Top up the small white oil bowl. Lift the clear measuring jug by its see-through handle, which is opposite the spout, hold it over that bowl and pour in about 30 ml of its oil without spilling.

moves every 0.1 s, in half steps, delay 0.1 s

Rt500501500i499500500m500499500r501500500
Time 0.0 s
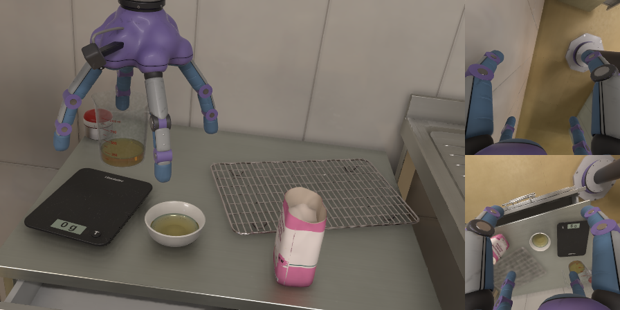C530 R475590418500600500460500591195t500390679i609500679m500609679r391500679 L272590546500600500582500443195t500610679i610500679m500390679r390500679

R502502501504500501500t500512500i488500500m500488500r512500500
R505506504508498501500
R509514509516498503500t500510499i489500499m500489499r511500499
R511522516524496504500t500506499i490500499m500490499r510500499
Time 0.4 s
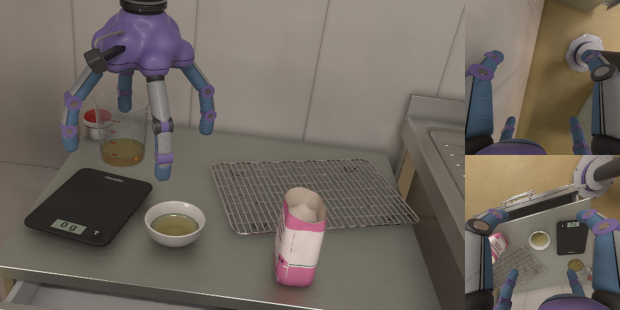C530 R476591419499600506459494591174t500403679i597500679m500597679r403500679 L272590546500600500582500443195t500610679i610500679m500390679r390500679

R517530525530496504500t500505500i489500500m500489500r511500500
R520540534534494505500t500506500i488500500m500488500r512500500
R519542538532494504500t500507500i487500500m500487500r513500500
R518536535528496503500t500508500i488500500m500488500r512500500
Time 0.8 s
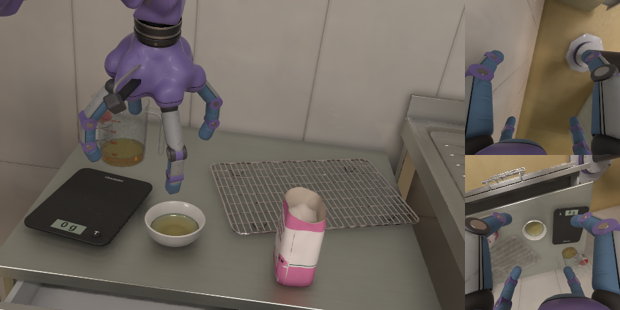C530 R479598426494596529456472585152t500411679i582500679m500582679r418500679 L272590546500600500582500443195t500610679i610500679m500390679r390500679

R516532535527498503500t500508500i488500500m500488500r512500500
R516532541525498500500t500509500i488500500m500488500r512500500
R516534546525498500500t500509500i488500500m500488500r512500500
R515532549523498499500t500510500i488500500m500488500r512500500
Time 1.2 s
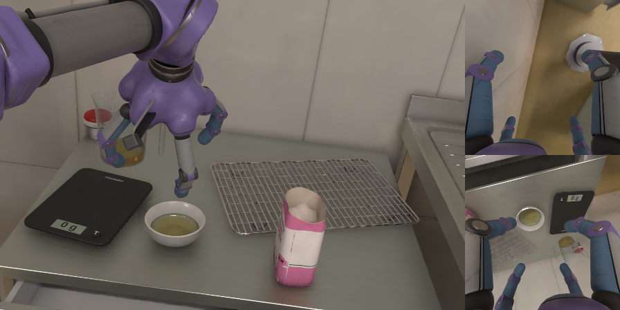C530 R482604434492589544454457578130t500420679i570500679m500570679r430500679 L272590546500600500582500443195t500610679i610500679m500390679r390500679

R514528551519498500500t500510500i488500500m500488500r512500500
R516524554515498501500t500512500i488500500m500488500r512500500
R516522560508498501500t500512500i488500500m500488500r512500500
R516520565504498499500t500512500i488500500m500488500r512500500
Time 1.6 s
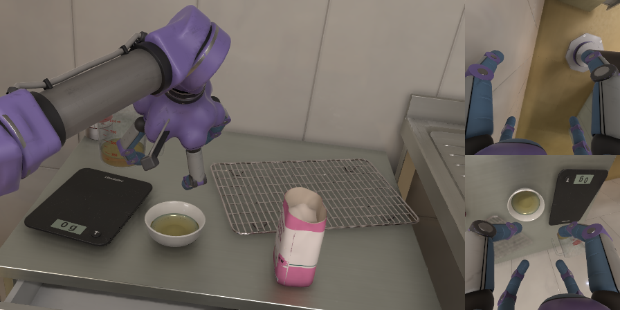C530 R486610447489582556453447570098t500436679i553500679m500553679r447500679 L272590546500600500582500443195t500610679i610500679m500390679r390500679

R515516568502498501500t500512500i488500500m500488500r512500500
R515514568499498502500t500512500i488500500m500488500r512500500
R514512570497498501500t500512500i495500500m500495500r505500500
R512510571493498502500t500512500i495500500m500495500r505500500
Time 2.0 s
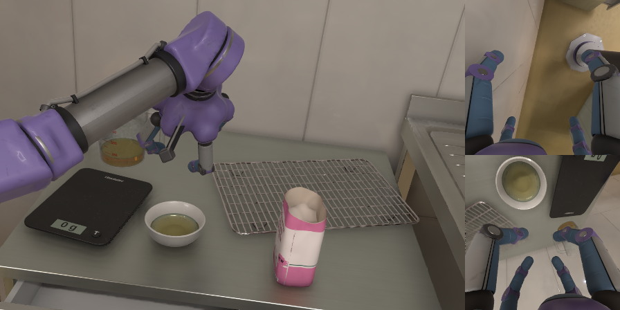C530 R488613460487582556452445569072t500450679i541500679m500541679r459500679 L272590546500600500582500443195t500610679i610500679m500390679r390500679

R510506571491498503500t500512500i496500500m500496500r504500500
R510504571491498503500t500504498i491500497m500491497r509500497
R508504572489498503500t500503500i498500500m500498500r502500500
R503502573487498502500t500505499i493500498m500493498r507500498
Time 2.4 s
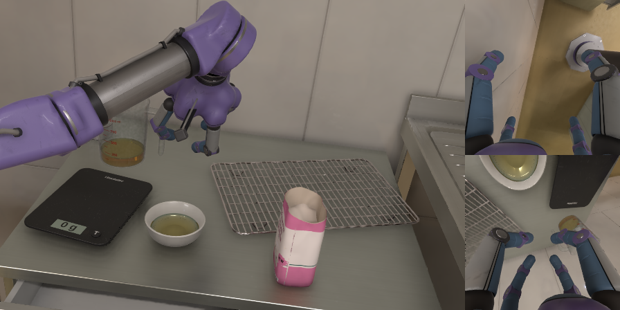C530 R490615477482585550452448571054t500461678i534500678m500534678r466500678 L272590546500600500582501443195t500610679i610500679m500390679r390500679

R497498571484498503500t500513496i485500494m500485494r515500494
R494496570482496503500t500500501i499500500m500499500r501500500
R487494570482496504500t500496502i507500503m500508503r493500503
R479494569482498504500i511500504m500511504r489500504
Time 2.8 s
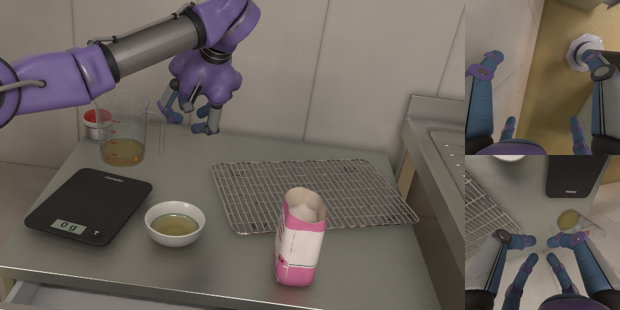C530 R489615491478589540451454574041t500467677i528500676m500528676r472500676 L272590546500600500582501443195t500610679i610500679m500390679r390500679

R476494559482498503500
R476494547485498501500
R480494533489500501500
R487496521492500499500
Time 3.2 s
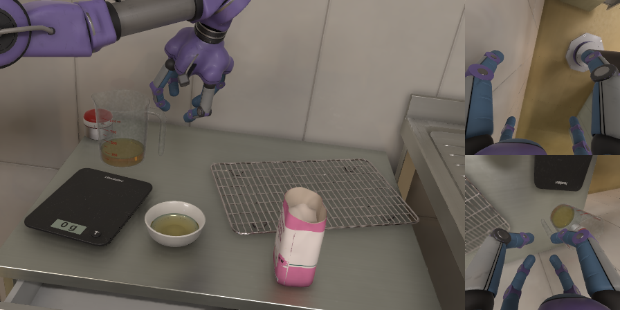C530 R483613502474592529451462578054t500463679i536500679m500536679r464500679 L272590546500600500582500443195t500610679i610500679m500390679r390500679

R492498510
hold
hold
hold
